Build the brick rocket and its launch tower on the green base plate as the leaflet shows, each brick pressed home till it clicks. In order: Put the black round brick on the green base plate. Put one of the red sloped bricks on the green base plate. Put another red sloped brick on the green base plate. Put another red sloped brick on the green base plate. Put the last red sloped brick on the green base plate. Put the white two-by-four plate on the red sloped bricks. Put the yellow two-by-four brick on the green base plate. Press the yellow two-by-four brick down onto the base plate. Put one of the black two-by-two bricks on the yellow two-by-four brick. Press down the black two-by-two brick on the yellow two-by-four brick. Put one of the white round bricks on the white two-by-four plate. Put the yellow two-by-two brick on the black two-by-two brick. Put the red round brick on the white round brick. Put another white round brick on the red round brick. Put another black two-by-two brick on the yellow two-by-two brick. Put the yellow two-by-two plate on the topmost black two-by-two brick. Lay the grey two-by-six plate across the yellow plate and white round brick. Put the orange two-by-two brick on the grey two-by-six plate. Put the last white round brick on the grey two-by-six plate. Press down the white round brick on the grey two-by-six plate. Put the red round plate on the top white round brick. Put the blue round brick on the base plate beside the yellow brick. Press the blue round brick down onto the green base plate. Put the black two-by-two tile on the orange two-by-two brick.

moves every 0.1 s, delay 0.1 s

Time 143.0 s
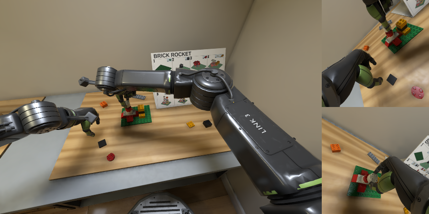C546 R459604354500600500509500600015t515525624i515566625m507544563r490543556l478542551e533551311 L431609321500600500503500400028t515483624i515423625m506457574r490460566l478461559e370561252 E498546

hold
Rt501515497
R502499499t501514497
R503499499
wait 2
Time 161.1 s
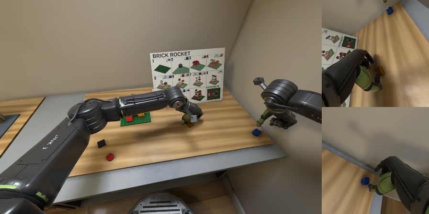C546 R617612327500600500600500507028t515517624i515577625m506543574r490540566l479539560e630557259 L538626341500600500411500455028t516483607i516423607m506457574r490460566l479461560e443576308 E498546

hold
R498499500
L498498499
R498498499
hold
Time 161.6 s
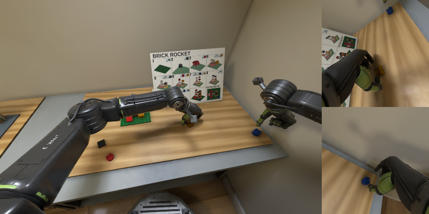C546 R617612327500600500600500507028t515517624i515577625m506543574r490540566l479539560e630557259 L538626341500600500411500455028t516483607i516423607m506457574r490460566l479461560e443576308 E498546

hold
hold
L500505498501499500500
L500512498
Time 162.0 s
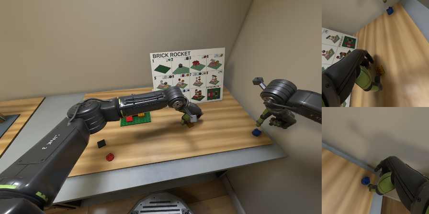C546 R617612327500600500600500507028t515517624i515577625m506543574r490540566l479539560e630557259 L538626341500600500411500455028t516483607i516423607m506457574r490460566l479461560e443576308 E498546

L500514498
L499512498t501495500i501505500
L499508499
L499505500i501505500
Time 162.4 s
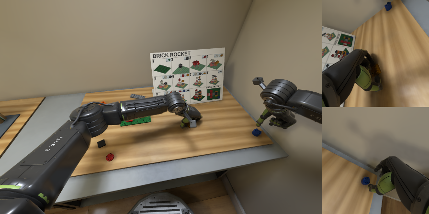C546 R617612327500600500600500507028t515517624i515577625m506543574r490540566l479539560e630557259 L538632340500600500411500455024t516480607i517426608m506457574r490460566l479461560e444579307 E498546

L499502499t500498500i500505500
hold
Lt500499500i500504501
L499501499t500504500i501504501
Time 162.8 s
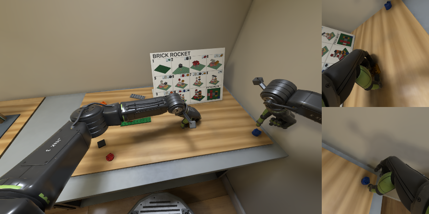C546 R617612327500600500600500507028t515517624i515577625m506543574r490540566l479539560e630557259 L538633341500600501411500455018t517477606i517431607m506457574r490460566l479461560e444580307 E498546

Li501504501
Li501505500
Lt500501500i500505500
L498500498500499500500i500505500
